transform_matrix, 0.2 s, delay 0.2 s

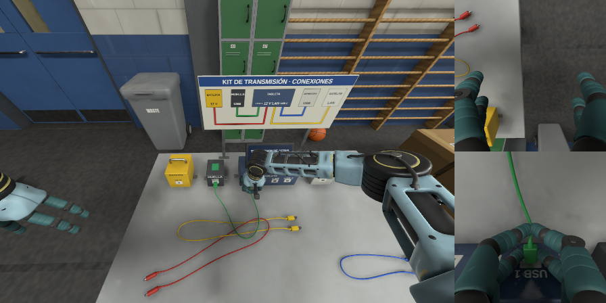R 510 -110 41, 18 0 -98, -1 100 0, 0, tips 18 -4 131, 19 6 131, -19 14 131, -19 -13 130. L 285 429 254, 0 0 -100, 0 100 0, 112, tips 19 66 131, 19 -66 131, -19 -66 131, -19 66 131. Base. Camera 134 1 640, 71 -1 -70, -1 -100 0
right matrix: -0.984 -0.007 0.176 0.510 -0.007 1.000 0.000 -0.110 -0.176 -0.001 -0.984 0.041; gripper: 0.000; thumb: 0.018 -0.004 0.131; index: 0.019 0.006 0.131; middle: -0.019 0.014 0.131; ring: -0.019 -0.013 0.130
left matrix: -1.000 0.003 0.003 0.285 0.003 1.000 0.003 0.429 -0.003 0.003 -1.000 0.254; gripper: 0.112; thumb: 0.019 0.066 0.131; index: 0.019 -0.066 0.131; middle: -0.019 -0.066 0.131; ring: -0.019 0.066 0.131
base: 0.000 0.000 0.000

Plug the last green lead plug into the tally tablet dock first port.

right matrix: -0.985 -0.007 0.174 0.511 -0.007 1.000 0.000 -0.111 -0.174 -0.002 -0.985 0.040; gripper: 0.029; thumb: 0.018 -0.021 0.131; index: 0.019 0.024 0.130; middle: -0.019 0.022 0.131; ring: -0.019 -0.022 0.131
left matrix: -1.000 0.003 0.003 0.286 0.003 1.000 0.003 0.429 -0.003 0.003 -1.000 0.254
